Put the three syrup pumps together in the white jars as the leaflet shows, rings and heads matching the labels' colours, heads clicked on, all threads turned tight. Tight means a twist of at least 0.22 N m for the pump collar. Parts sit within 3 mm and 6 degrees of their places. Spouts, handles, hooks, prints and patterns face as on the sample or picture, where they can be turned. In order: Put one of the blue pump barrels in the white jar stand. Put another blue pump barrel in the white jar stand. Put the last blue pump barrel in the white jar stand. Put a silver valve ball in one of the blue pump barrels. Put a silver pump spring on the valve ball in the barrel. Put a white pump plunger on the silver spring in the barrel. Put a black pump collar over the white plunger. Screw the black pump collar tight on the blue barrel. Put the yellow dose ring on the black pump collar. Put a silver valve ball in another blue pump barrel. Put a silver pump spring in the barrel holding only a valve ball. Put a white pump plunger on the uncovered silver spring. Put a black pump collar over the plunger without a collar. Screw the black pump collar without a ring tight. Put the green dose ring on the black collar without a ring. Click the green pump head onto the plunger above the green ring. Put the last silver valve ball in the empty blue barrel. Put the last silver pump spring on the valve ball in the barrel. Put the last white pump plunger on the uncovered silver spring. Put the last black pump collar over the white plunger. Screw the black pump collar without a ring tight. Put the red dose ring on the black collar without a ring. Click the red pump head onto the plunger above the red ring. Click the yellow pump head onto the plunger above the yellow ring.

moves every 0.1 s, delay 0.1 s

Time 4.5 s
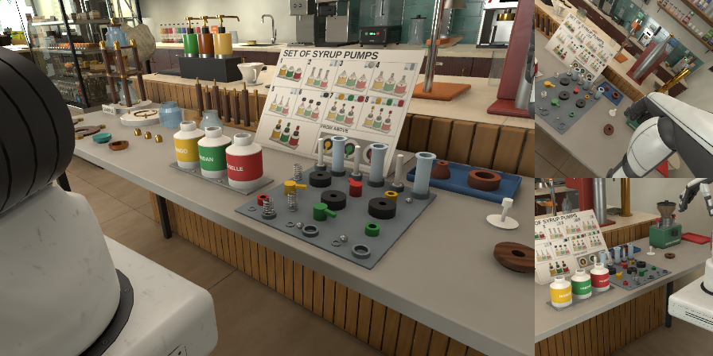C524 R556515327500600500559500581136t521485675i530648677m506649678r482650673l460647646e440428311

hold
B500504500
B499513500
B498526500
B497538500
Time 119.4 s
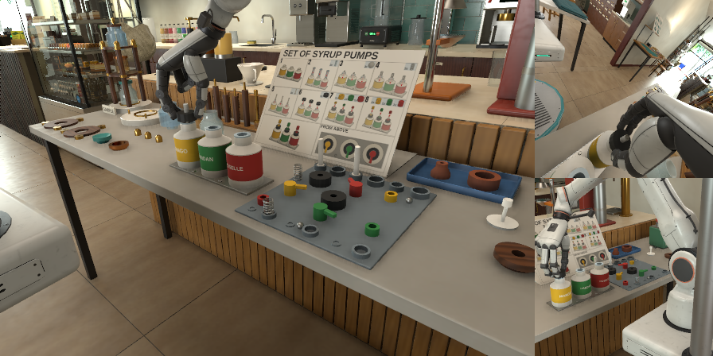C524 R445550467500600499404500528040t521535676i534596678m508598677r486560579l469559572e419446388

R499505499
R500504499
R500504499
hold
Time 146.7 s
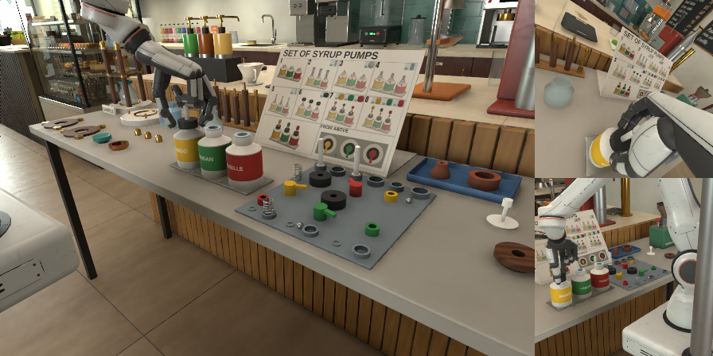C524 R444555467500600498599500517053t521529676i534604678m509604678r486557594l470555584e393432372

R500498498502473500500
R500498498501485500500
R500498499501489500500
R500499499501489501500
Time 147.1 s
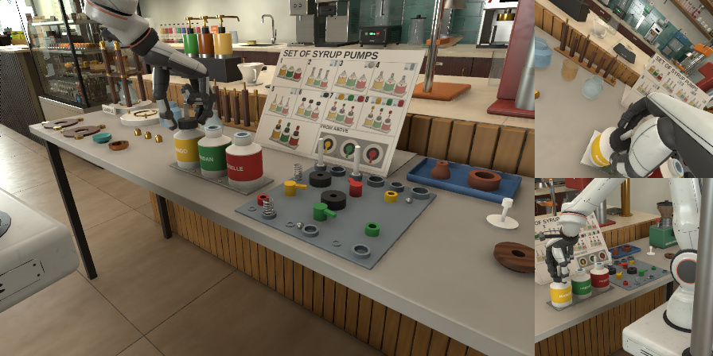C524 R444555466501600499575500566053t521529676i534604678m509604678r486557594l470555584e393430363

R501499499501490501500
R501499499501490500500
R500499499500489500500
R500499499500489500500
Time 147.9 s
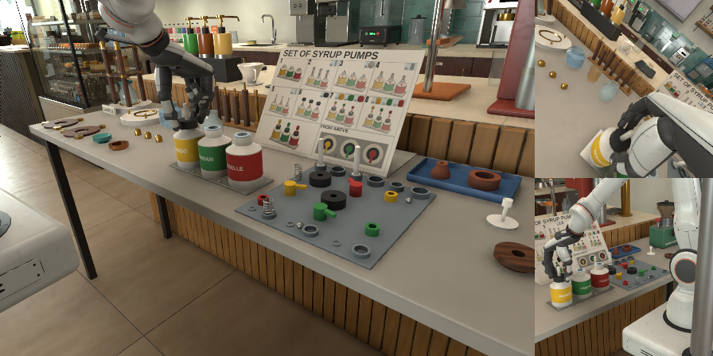C524 R444555466501600500550500587053t521529676i534604678m509604678r486557594l470555584e394429361

R500499499500490501500
R501499499500490500500
R500499499500490500500
R500499499501491500500
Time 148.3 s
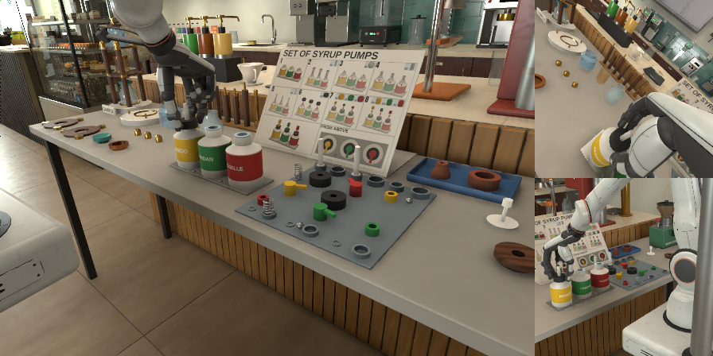C524 R445555466500600500538500592053t521529676i534604678m509604678r486557594l470555584e395430361

R500499499501491500500
R500499499500490500500
R500499499500490501500
R500499499500488501500
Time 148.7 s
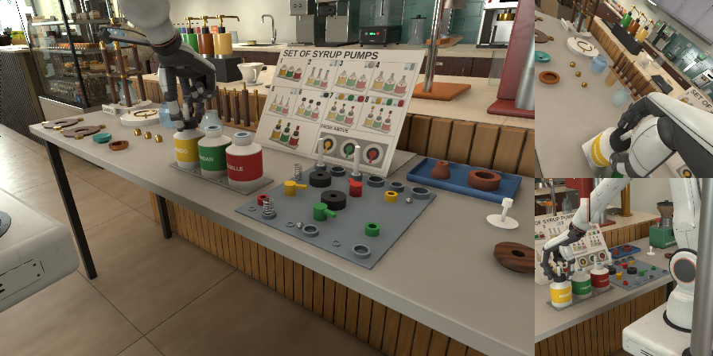C524 R445555466501600500524500597053t521529676i534604678m509604678r486557594l470555584e397430362

R500500499500481500500
R501499500500475500500
R501500500500472501500
R501500499500467501500
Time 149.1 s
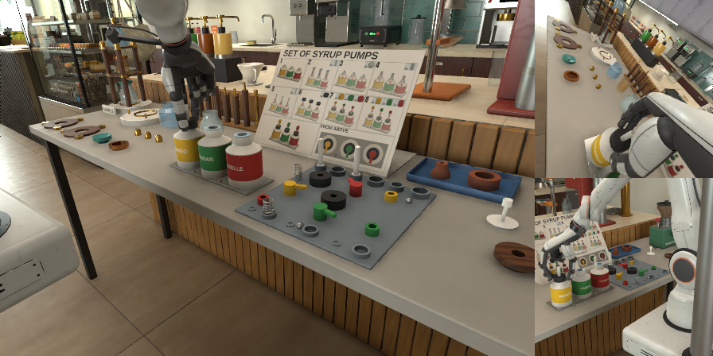C524 R445555466501600500500500600053t521529676i534604678m509604678r486557594l470555584e401431365

R501500499500459501500
R501500499500452501500
R501500499499449501500
R501500499498452501500t500504500i499495500m500495500
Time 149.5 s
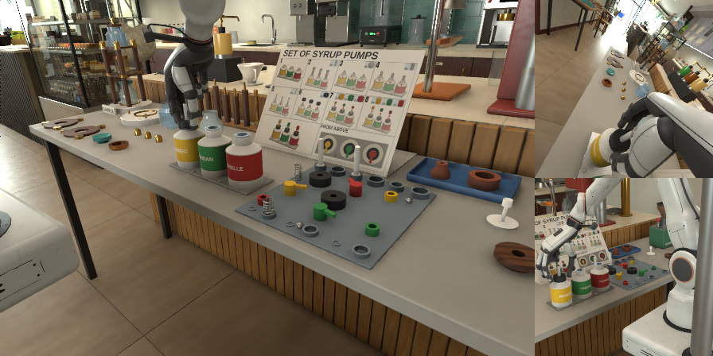C524 R445555467501600501447500585053t521529676i534604678m509604678r486557594l470555584e412437376

R501501499498460501500
R500501499498473501500t500504500i500495500m500495500
R500500499498487501500t500503501i500495500m500494500
Rt500503501i500499500m500499500
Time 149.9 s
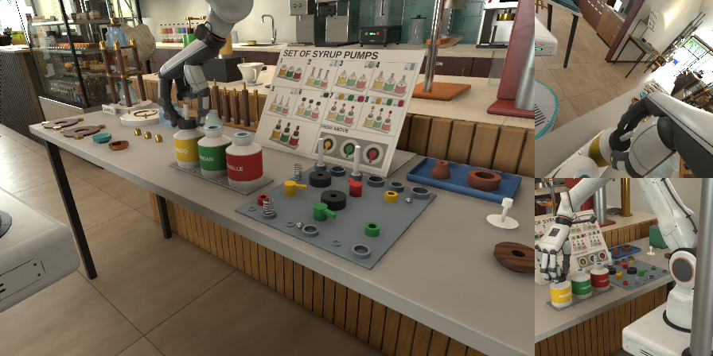C524 R445555467500600501406500535045t521533676i533600678m509599678r486557594l470555584e420446388

R500500498499500500500t500504500
Rt500504499i500496499m500496499r500500499
R500500498500506500500t501509498i499492499m500493498r500500496l501501497
R500500498500519500500t502514497i499490498m500490497l501501496
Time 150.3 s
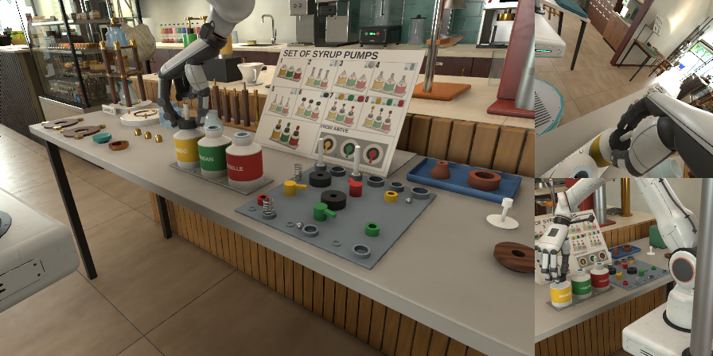C524 R445555467500600500404500528043t521535677i534599678m509598678r486557594l470555584e421447389

R500500497500532500500i499492498m500492497r500500496
R500499497500543499500r500500496l501501497
R500499497501550499500t502514497r500500496l501501497
R499499497501551499500r500501496l500501497
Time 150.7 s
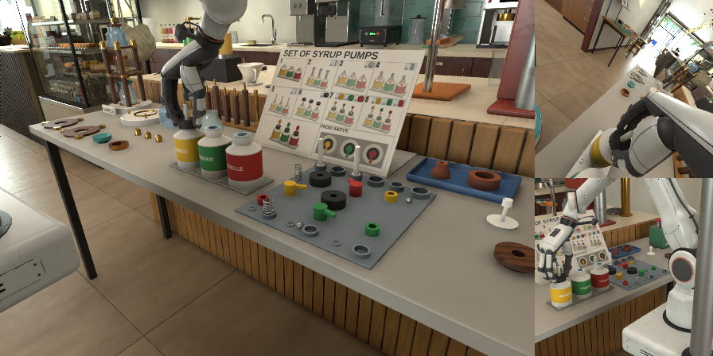C524 R445555467499600499419500559040t521535677i534597678m509596678r486557589l470556580e416440380

R499499497501548499500r499501496l500501497
R499499497501538499500
R499499497501530499500t503514497r500501496l500501497
R499499498501527498500
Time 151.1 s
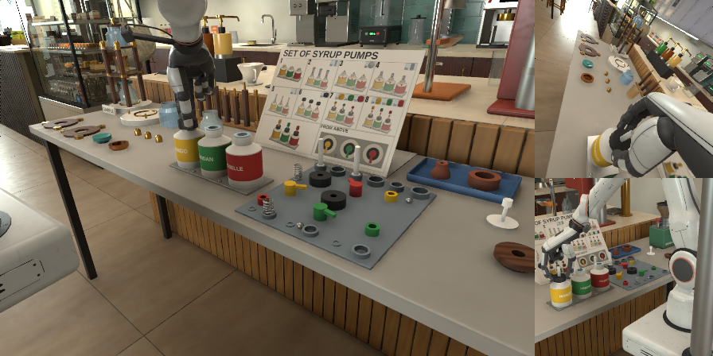C524 R445555467499600499479501598040t520535677i534598678m509597678r486558584l470558576e404432368

R499499498500524498500r500501497l500501497
R498499498500517499500r499502498
R499499498500512499500
R499499498500510499500
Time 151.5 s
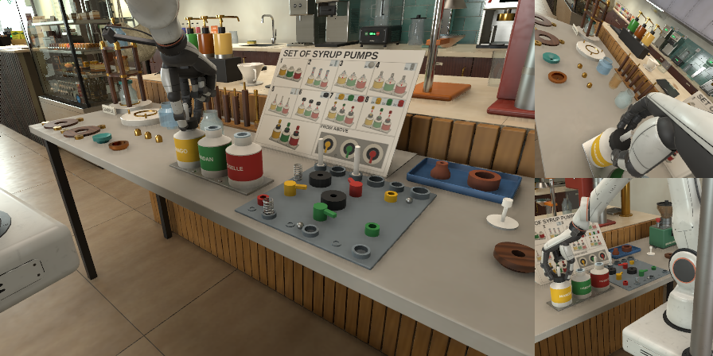C524 R445555467499600500518500598040t521536676i534598678m509597678r486559580l469559572e398430363

R499499498500510499500
R499499498500510500500
R499499498500510500500
R499499498500509499500
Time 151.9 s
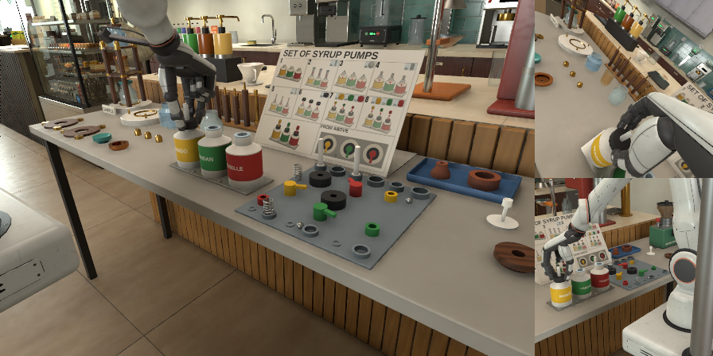C524 R445555466499600500533500594040t521536676i534598678m509597678r486560580l469560572e396430362

R499499498500509499500
R498499498500510500500
R498499498500510500500
R499499498500510500500
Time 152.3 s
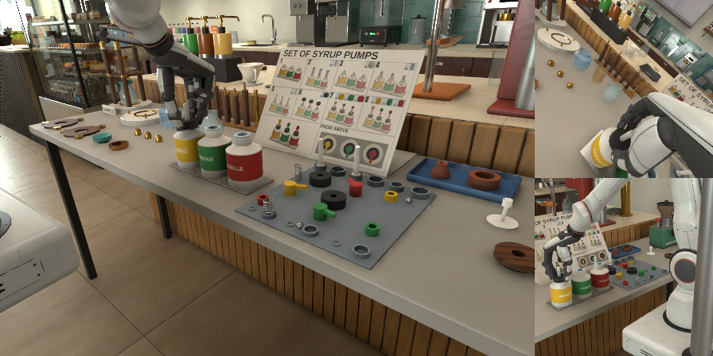C524 R445555466500600500546500589040t521536676i534598678m509597678r486560580l469560572e395430361

R499499499500510500500
R498499499500511500500
R498499499500511500500
R499499499500511499500
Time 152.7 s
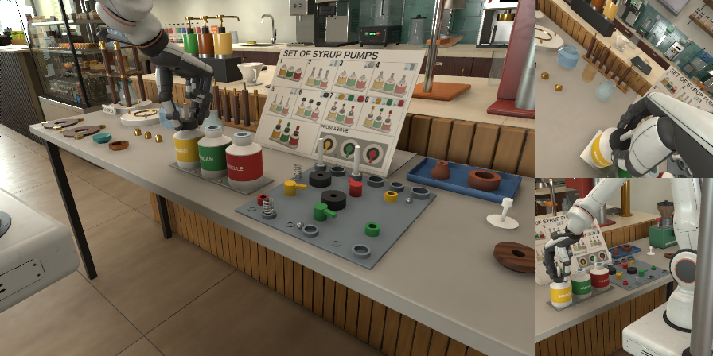C524 R445555466499600500559500581040t521536676i534598678m509597678r486560580l469560572e394430361

R499499499500511499500
R498499499500511500500
R499499499500511500500
R499499499500511500500
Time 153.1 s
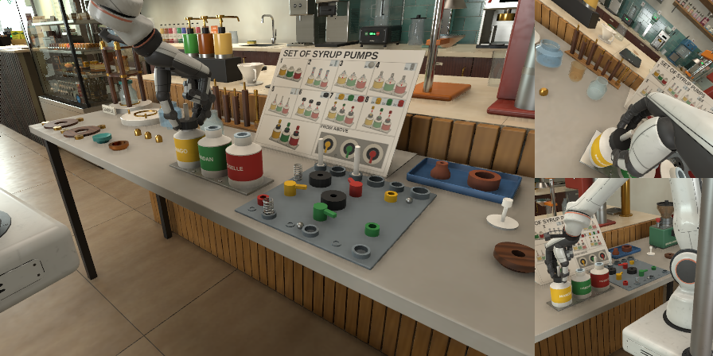C524 R445555466500600500572500570040t521536676i534598678m509597678r486560580l469560572e393430362

R499499499500515500500
R499499500500527500500
R498499500500539500500
R499499500499546499500
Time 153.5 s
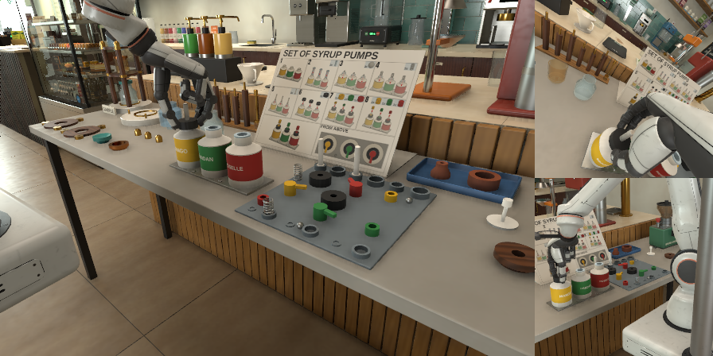C524 R445555466500600500588500548040t521536676i534598678m509597678r486560580l469560572e393430366

R499499501499549499500
R499499501499551500500
R500499501500552500500
R500499501500552500500
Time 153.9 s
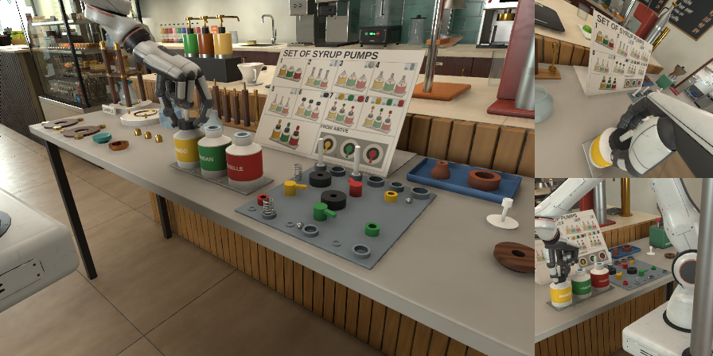C524 R444555466500600500597500477040t521535677i534598678m509597678r486560580l469560572e394436383

R500499501499553501500
R501499501499553501500
R501499500500552501500
R501499499500552500500t506514497r500501500
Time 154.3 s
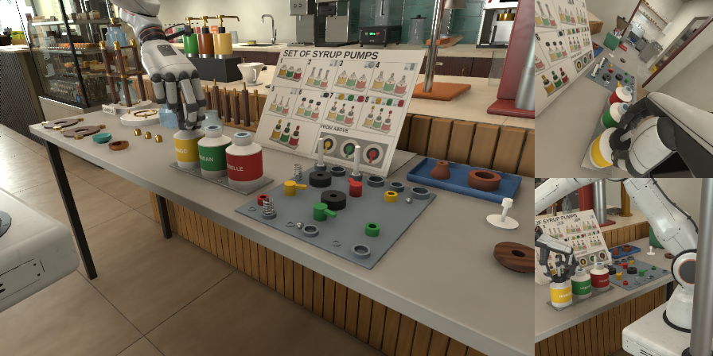C524 R445555467501600500552499415040t519536676i534598678m509597678r486560580l469560572e400449401

R501499499500552500500
R501500499501553501500t510514497m499492498
R503499499501553501500
R503499499501546501500
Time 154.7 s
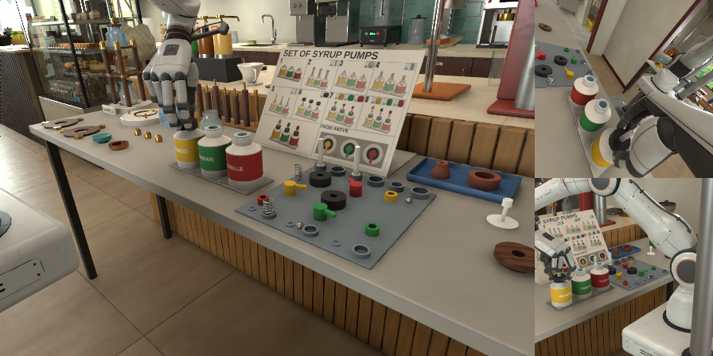C524 R444556467501600499476499403039t516536676i534597678m509596678r486561580l469559572e411460409

R502499499501539501500
R501499498501525501500
Rt511513497i498491498
R502498497501503500500
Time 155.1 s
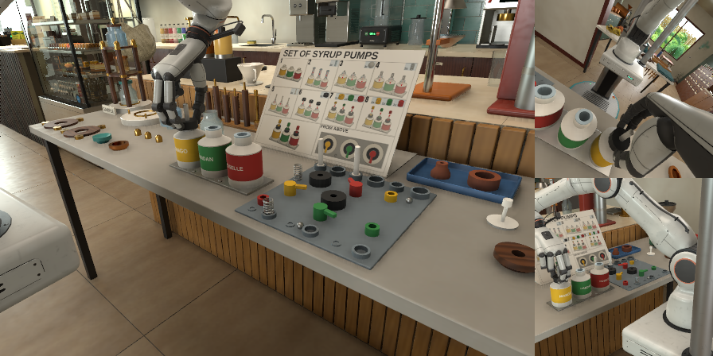C524 R444555468500600498431499428039t517536676i535598678m508596678r486561580l469559572e419462408

R500499499500500500500
hold
hold
hold
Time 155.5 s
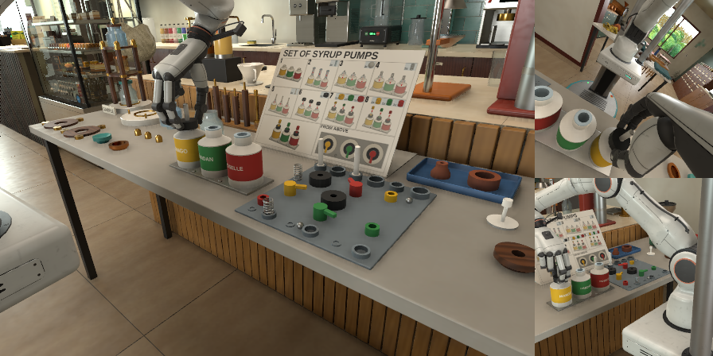C524 R444556468500600499428499430039t522535676i534598678m508595678r486561580l469559572e419462408

hold
Rt505512498i498493499m500495499
Rt502505499i499497499m500498499
Rt500499500i500501500m500501500
Rt500499500
Rt500498500i500502500m500502500
Rt500498500i500502500m500502500
Rt500496500i500504500m500505500r500500501l500500501
Rm500506500r500498506l500499502
Rt499498500i499502500r500498505l501497507
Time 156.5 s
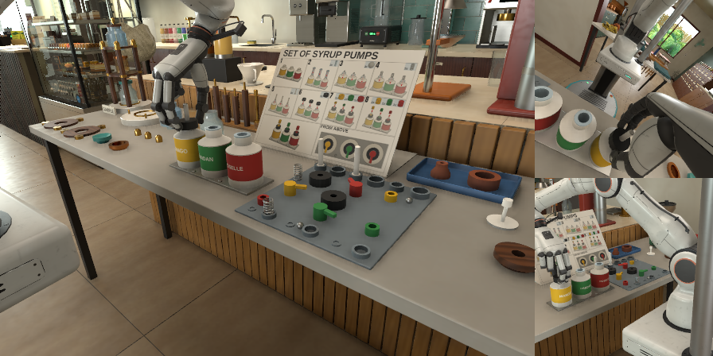C524 R444555468500600499428499431047t523532676i534601678m508599678r486561580l469560572e419462407

Rr500498509l501498504
Rm501500500l501498507
R500492498r500499507l501499506
R500482498r500500503l501499506
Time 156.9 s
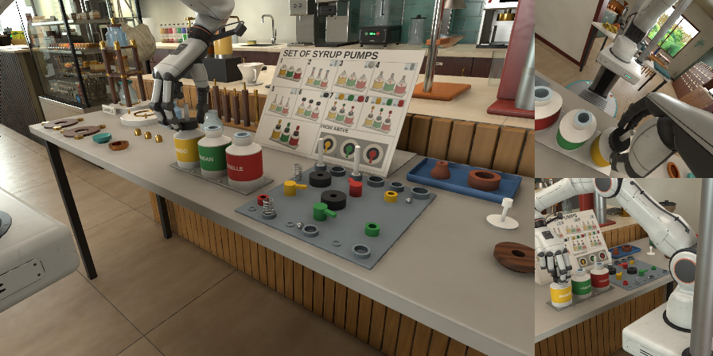C524 R444555468500600499428499431052t522530676i534603678m509604678r486558589l469557579e419462407

R500473499r500500502
R500469499i500498500m500498500r500500501
R503473497t499506500i500493500m500494500
R508480494t499510500i500495500
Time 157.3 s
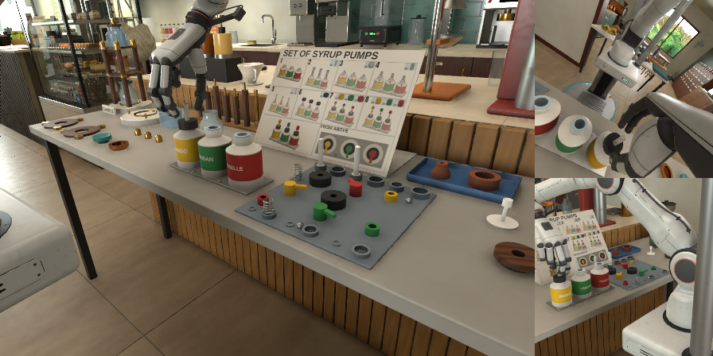C524 R444547467500600499428499430052t522530676i534603678m509604678r486558593l470555584e418459405

R519489487i500495500m500494500
R531496479500498500500t500503500i500495500m500495500
R541500474500496500500t500498500i500499500m500499500
R544503472499495500500t501504499i500497499m500497499r500500499l500500499
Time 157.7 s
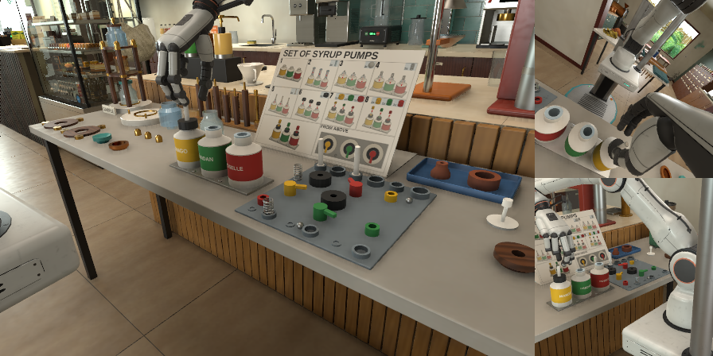C524 R451540464500600499428499430036t521539676i534597678m509596678r486557594l470555585e421458403

R545506471499494500500t500502501i500498500m500498500r500500501l501500500
R546507471500493499500t501503499i500497499m500497499r500500499l500500499
R545507471500491499500t500498500i500501500m499500500r500500501l500500501
R545508471499489499500t500499500i500501500
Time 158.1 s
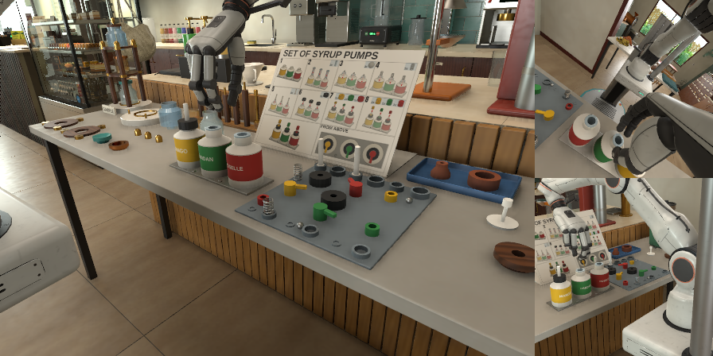C524 R470541453499600500434499424031t521540676i534593678m509593678r486557594l470555584e428460400

R545509472499489499500m500501501
R544510472500489499500
R546511471500488498500i500499500
R545511472500487498500
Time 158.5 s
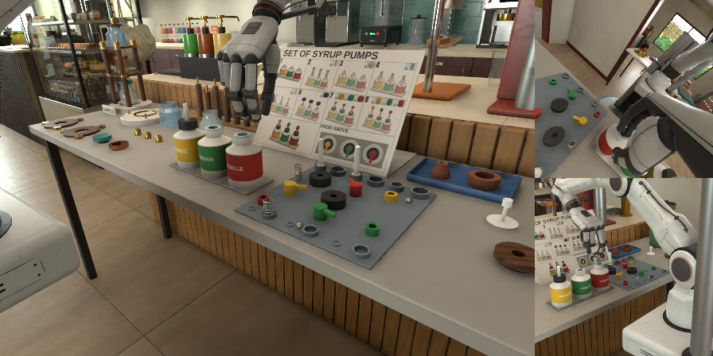C524 R493546440498600500449499414032t521540676i534594678m509593678r486557594l470555585e436465398

R545511473500487499500
R544511473500488499500
R543512473500489498500
R544513472500489498500
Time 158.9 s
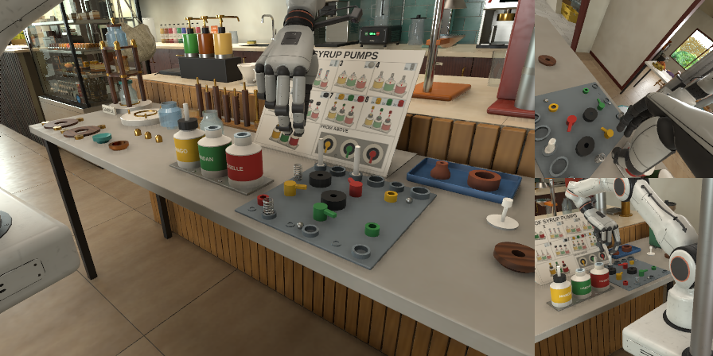C524 R513551429498600500466500406032t521540676i534593678m509593678r486557594l470555585e443470395

R544514472500490498500
R544516473500491498500
R543517475500492499500
R542518475500493499500
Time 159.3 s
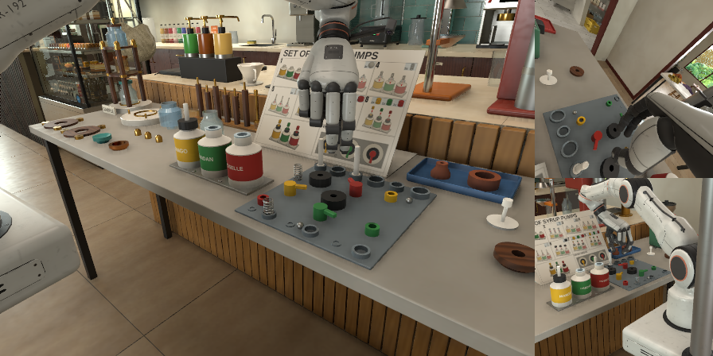C524 R530557419499600500479500402032t521540676i534593678m509593678r486557594l470555585e452478392

R536518478500495498500
R530518482
R525518486500499498500
R518518490
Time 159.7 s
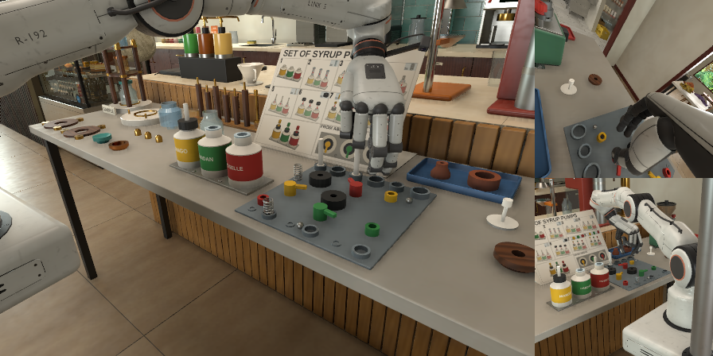C524 R549566408499600500487500401032t521540676i534593678m509593678r486557594l470555585e460494389

R511515495
R505508498
Re500504500
R499499500
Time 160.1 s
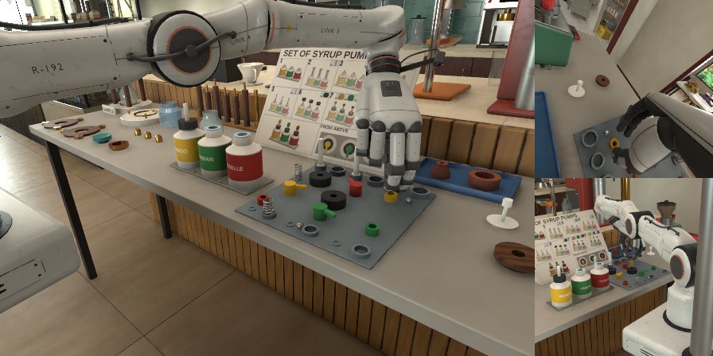C524 R555573405499600500488500401032t521540676i534593678m509593678r486557594l470555585e464509389

hold
hold
hold
R498498501
